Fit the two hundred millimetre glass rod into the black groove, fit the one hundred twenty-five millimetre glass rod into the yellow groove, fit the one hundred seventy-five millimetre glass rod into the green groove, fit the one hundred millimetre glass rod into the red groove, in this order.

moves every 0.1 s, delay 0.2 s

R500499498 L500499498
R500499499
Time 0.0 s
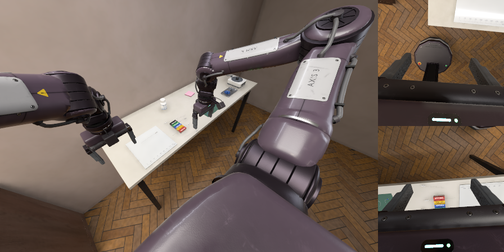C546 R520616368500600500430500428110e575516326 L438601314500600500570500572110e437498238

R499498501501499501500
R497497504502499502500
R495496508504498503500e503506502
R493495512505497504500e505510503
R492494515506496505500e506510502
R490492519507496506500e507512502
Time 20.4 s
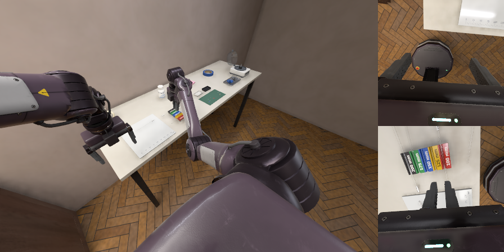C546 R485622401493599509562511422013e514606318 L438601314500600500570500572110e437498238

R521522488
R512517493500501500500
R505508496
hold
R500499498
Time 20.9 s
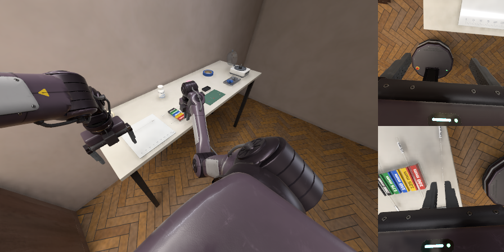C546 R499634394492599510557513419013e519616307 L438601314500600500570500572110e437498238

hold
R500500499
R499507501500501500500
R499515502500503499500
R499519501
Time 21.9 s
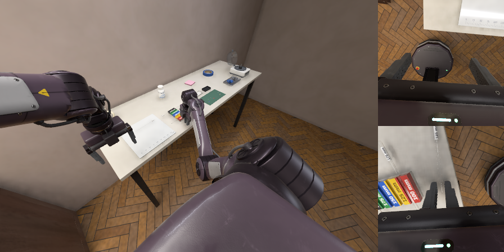C546 R499646395494599510555512417013e522618306 L438601314500600500570500572110e437498238

hold
R500499499500500500487
hold
hold
hold
hold
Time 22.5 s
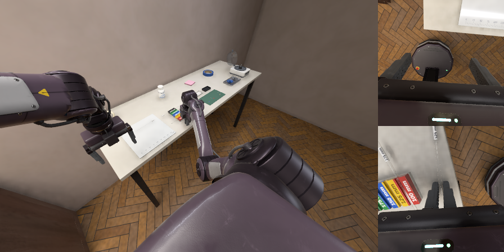C546 R499646395494599510555512417008e523618305 L438601314500600500570500572110e437498238

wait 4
R500499499
hold
hold
R500489499
R499478499
R497473500500499500500
R492474502499498499500
R478482508497494498500
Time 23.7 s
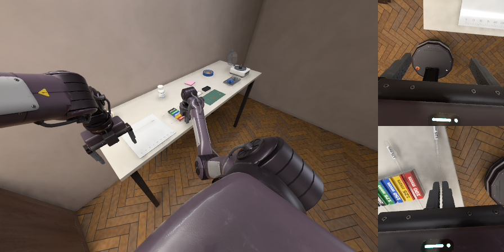C546 R499642395493599510554512417004e522617306 L438601314500600500570500572110e437498238

R465492514495489496500
R461498516495487495500
R463502515496488496500
R474507510498493498500
R487510504499497500500
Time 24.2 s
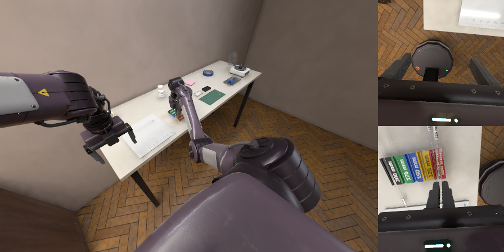C546 R483635402499600502568502427004e516607319 L438601314500600500570500572110e437498238

R496507500
R499501499
hold
hold
hold
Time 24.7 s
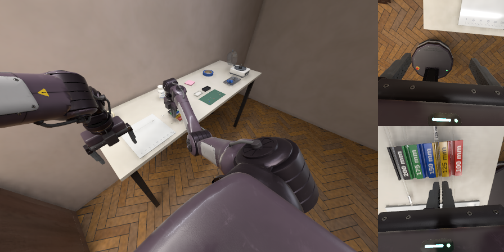C546 R478638404500600500572500430004e513601324 L438601314500600500570500572110e437498238

hold
R500498498
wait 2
R499503498
R499508498
R500509498
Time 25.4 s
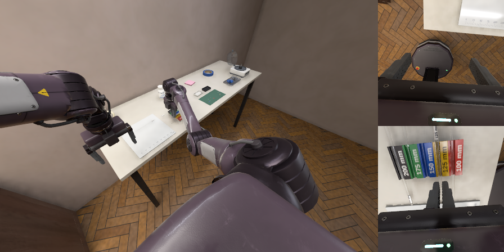C546 R477639404500600500572500430004e513601324 L438601314500600500570500572110e437498238

R501507499501500500515
R501504499501500500513
hold
R500499498
hold
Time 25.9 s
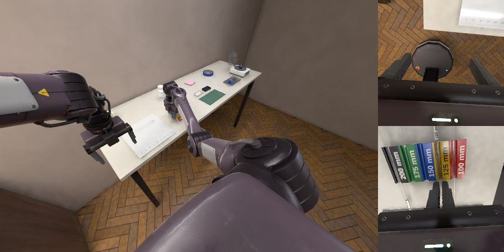C546 R477643404500600500572500430004e514602323 L438601314500600500570500572110e437498238

hold
hold
hold
R500487499
R502478502501500500496
R507479516503501503500
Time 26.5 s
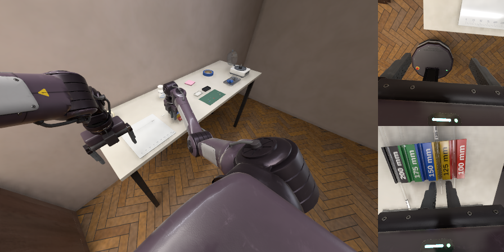C546 R477642404500600500572500430017e514602323 L438601314500600500570500572110e437498238

R511486531506503506500
R515493540509504507500
R517498543510503508500
R514499535508502507500
R509498523506502504500
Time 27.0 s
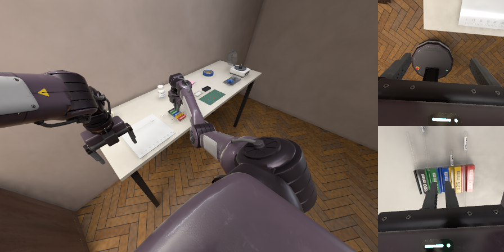C546 R482635417493599509569511428013e517596329 L438601314500600500570500572110e438498238

R504498510504501502500
hold
hold
hold
R498506500500499500500
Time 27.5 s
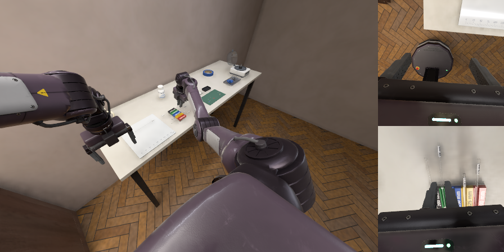C546 R486635429486597518566522428013e520592333 L438601314500600500570500572110e437498238

R497513502500498500500
R497515501
R498514500
R500512499
R501508498
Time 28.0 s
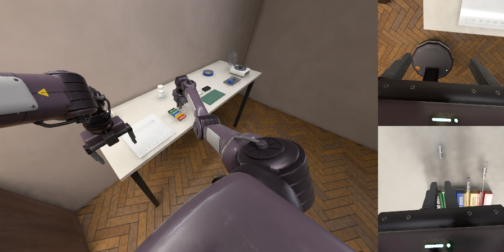C546 R484641430486598517567522429013e520590334 L438601314500600500570500572110e437498238

hold
R500500497
R500499497500500500487
hold
hold
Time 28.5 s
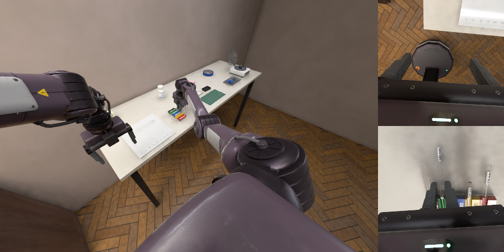C546 R484645430486597517567522429013e521590335 L438601314500600500570500572110e437498238

hold
hold
hold
hold
hold
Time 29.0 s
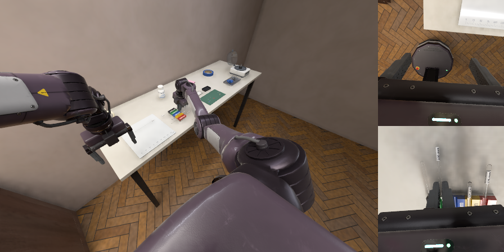C546 R485645430486598517567522429004e521590335 L438601314500600500570500572110e437498238

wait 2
R501498497
hold
R500498497
hold
R500498497
R500497497
R501489497
R500481496
R496478490500500498500
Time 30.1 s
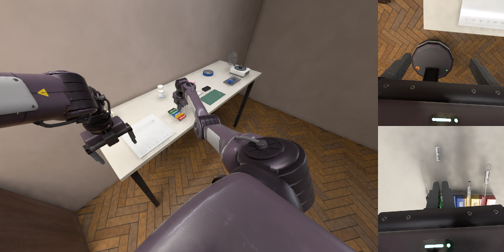C546 R485644430486598517567522429004e521590334 L438601314500600500570500572110e437498238

R492481483499499494500
R485488471498499490500
R480495462498499487500
R480501461497499486500
R484503467497499487500
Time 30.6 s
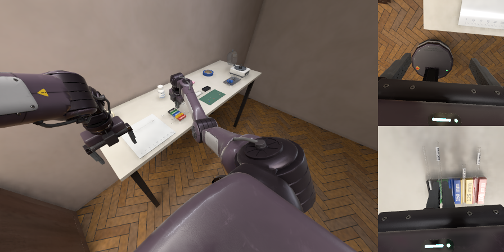C546 R481635423494599516569516429004e518594331 L438601314500600500570500572110e437498238

R489508478498499492500
R494511487
R498507493500500499500
hold
hold
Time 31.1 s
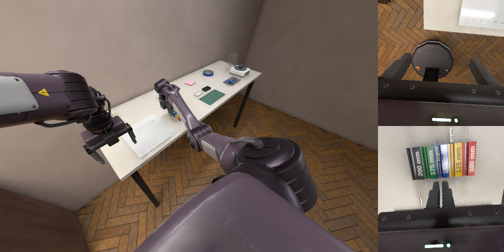C546 R473639409512599512572500430004e515598327 L438601314500600500570500572110e438498238

hold
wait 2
R500499499
R500499500
hold
hold
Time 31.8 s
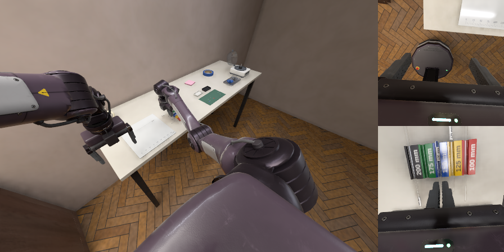C546 R473639408512598513572500430004e515598327 L438601314500600500570500572110e437498238

hold
R501504498
R501508498
R501509499
R500507499500500501515
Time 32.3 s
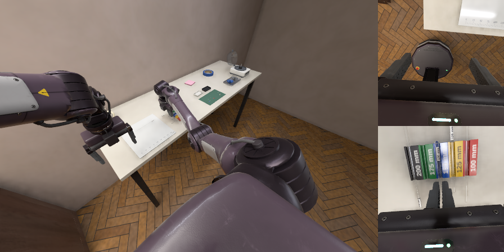C546 R473641409513598513572500430004e515598327 L438601314500600500570500572110e438498238

R500503498500500501513
R500500498500500500500
hold
hold
hold
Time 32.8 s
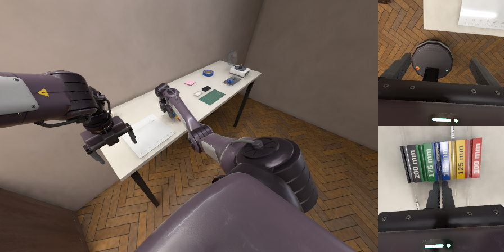C546 R473644409512599512571500430009e515599327 L438601314500600500570500572110e437498238

hold
hold
R500490498
R501481497
R504478494499500501500
R509481489497500503500
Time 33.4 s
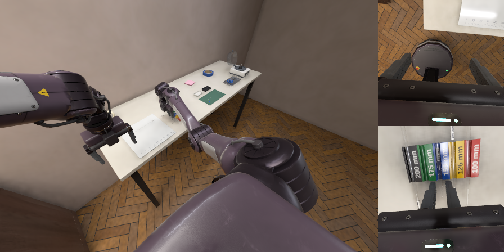C546 R473641409512598513571500430017e515598327 L438601314500600500570500572110e438498238

R515488484494500506500
R518496481492500507500
R516500483493500506500
R511500488495500504500
R506500493
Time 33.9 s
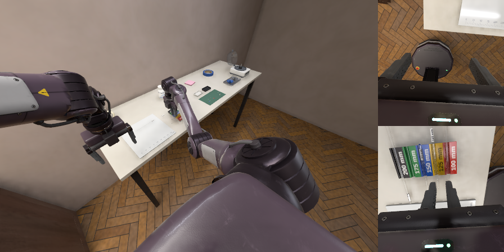C546 R480635402503600503571500430017e514603322 L438601314500600500570500572110e437498238

hold
R500499498500500500500
hold
hold
R500505498
R500511499
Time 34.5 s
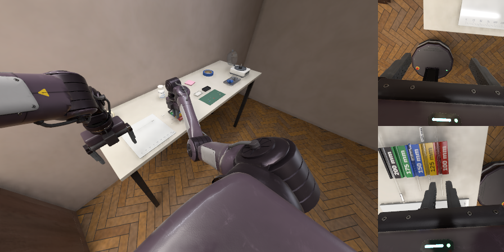C546 R482635400500600500571500430017e514605320 L438601314500600500570500572110e437498238

R500513499
R501512498
R500510498
R500507498
R500503498
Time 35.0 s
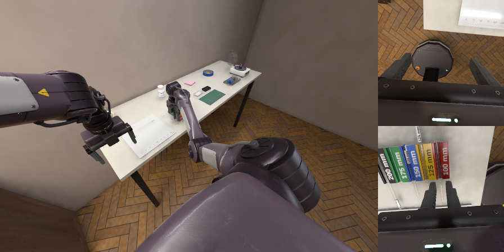C546 R482642400500600500571500430017e515606319 L438601314500600500570500572110e437498238

hold
R500499499
R500499499500500500483
hold
hold
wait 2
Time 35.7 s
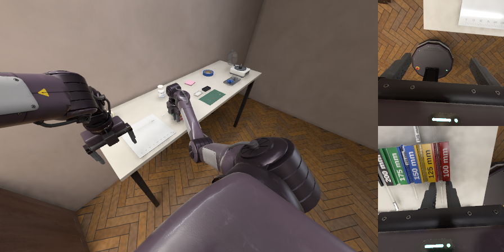C546 R482644400500600500571500430017e516607319 L438601314500600500570500572110e437498238

hold
hold
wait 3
R500490498
R498481500
R491481508
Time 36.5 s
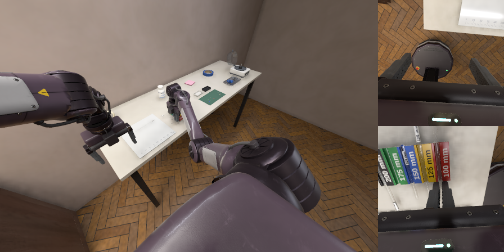C546 R482643400500600500571500430004e516607319 L438601314500600500570500572110e437498238

R483487516
R475493523
R473499525
R480504518501500501500
R489506509
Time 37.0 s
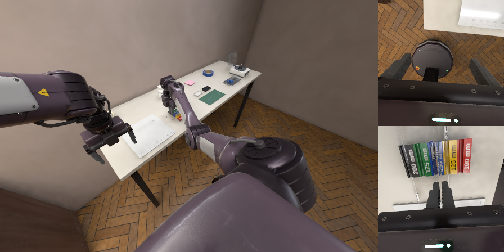C546 R473637409501600499572499430004e512596327 L438601314500600500570500572110e437498238

R496504503
hold
hold
hold
hold
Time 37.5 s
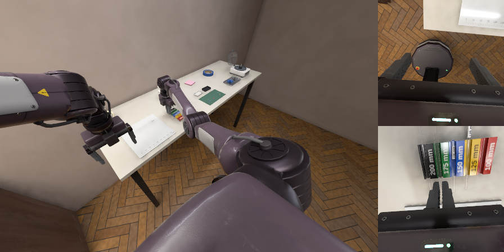C546 R469639414500600500571500430004e510586333 L438601314500600500570500572110e437498238

hold
R500498496
hold
R501499496
hold
hold
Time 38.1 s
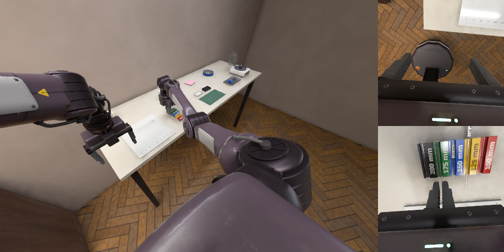C546 R468639413500600500572500430004e510586333 L438601314500600500570500572110e437498238

hold
R500503498
R501507498
R501508497e499499500
R501507497500500500515e498499500
R500503497501500500513
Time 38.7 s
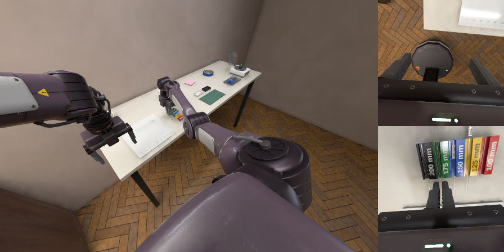C546 R469641413500600500572500430004e511586333 L438601314500600500570500572110e438498238

hold
hold
hold
hold
hold
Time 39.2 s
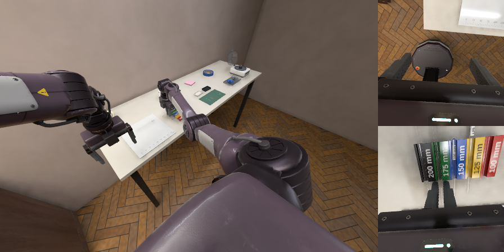C546 R468643413500600500571501430009e510588332 L438601314500600500570500572110e438498238

hold
R501498498
R501497498
R501490497
R500482496
R501480489
R503481482
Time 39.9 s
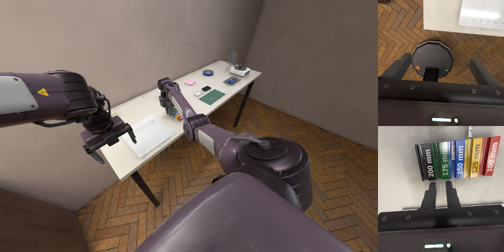C546 R469641413500600501571501430017e510588332 L438601314500600500570500572110e438498238

R504489480
R503497482
R501500489
hold
hold
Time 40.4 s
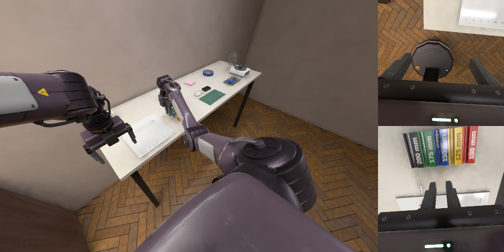C546 R470635405499600501571501430017e510597326 L438600314500600500570500572110e437498238

R501499498
hold
R500500498
R500505499
R500511499
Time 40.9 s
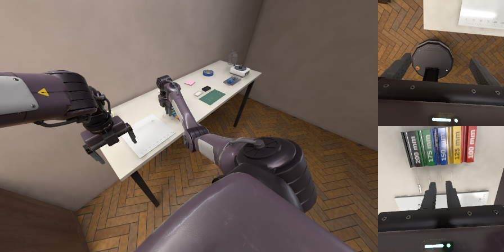C546 R470635405500600500571501430017e510597325 L438601314500600500570500572110e438498238

R501513499
R501512499
R500510498500499500500
R500508498
R500503498500500500500
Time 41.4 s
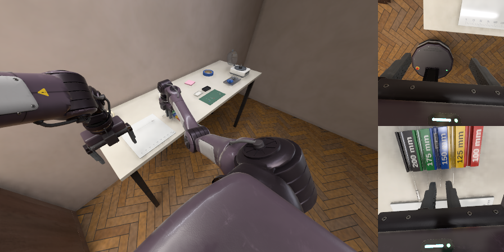C546 R470642405500600500572500430017e511598325 L438601314500600500570500572110e438498238

hold
hold
R500499498500500500483
hold
hold
hold
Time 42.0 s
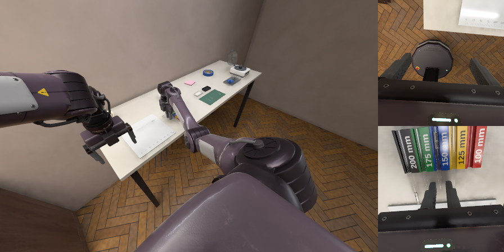C546 R470643405500600500572500431017e511598325 L438601314500600500570500572110e438498238

hold
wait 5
R501498499
hold
hold
R500499498
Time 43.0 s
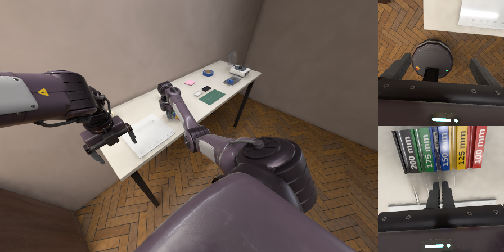C546 R470643406500600500572500430004e511598326 L438601314500600500570500572110e438498238

hold
R500497498
R500491498
R501484498
R508483495
R516485491
R523492488
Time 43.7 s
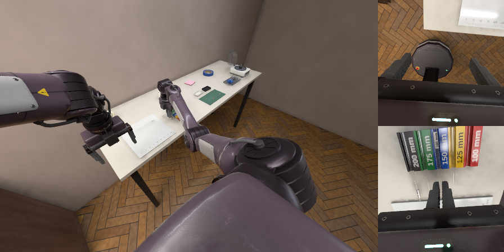C546 R470640406500600500572500430004e511597326 L438601314500600500570500572110e438498238

R526499487
R520505490
R511507494
R505505496
R501501498
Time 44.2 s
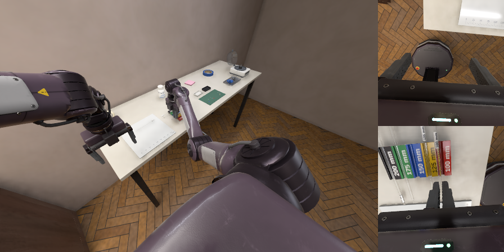C546 R481637401499600500572501430004e514605320 L438600314500600500570500572110e437498238

hold
hold
R500503498
R499508498
R499509499
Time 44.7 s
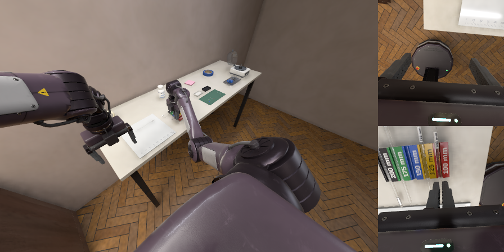C546 R482639400500600500572500430004e515606319 L438601314500600500570500572110e437498238

R500506499500501500514
R500503498500501500513
hold
hold
hold
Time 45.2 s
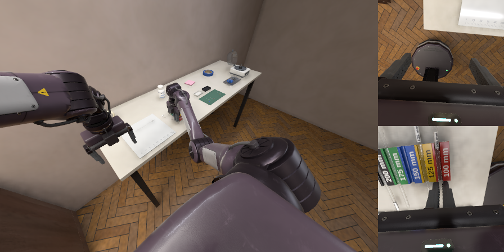C546 R482643400500600500571500430013e516607319 L438601314500600500570500572110e437498238

hold
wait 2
R500490499
R500479499500500500533
R499469501
R497462505
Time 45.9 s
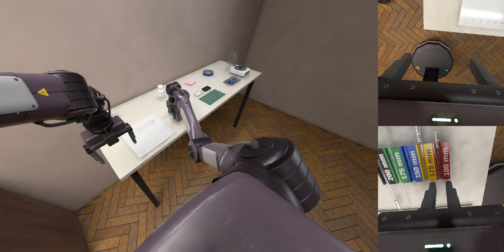C546 R482642400500600500571500430017e515606319 L438601314500600500570500572110e437498238

R495460510
R494464512
R496473510
R497481507
R498490502
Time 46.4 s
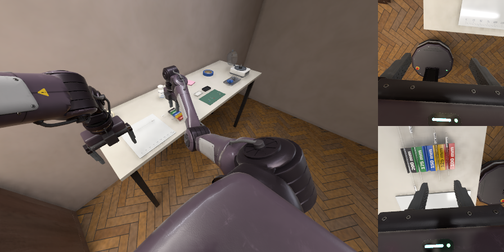C546 R479621406500600500571500430050e511597326 L438601314500600500570500572110e438498238

R500496499
hold
hold
hold
hold
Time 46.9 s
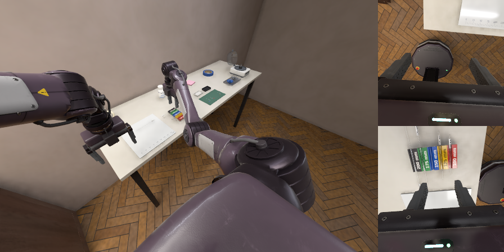C546 R479618407500600499571500430050e511593329 L438601314500600500570500572110e437498238

hold
hold
hold
hold
hold
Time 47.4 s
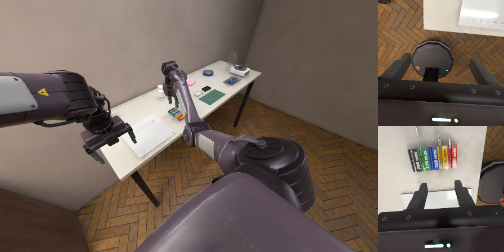C546 R479618407500600499571500430050e511593328 L438601314500600500570500572110e437498238

done
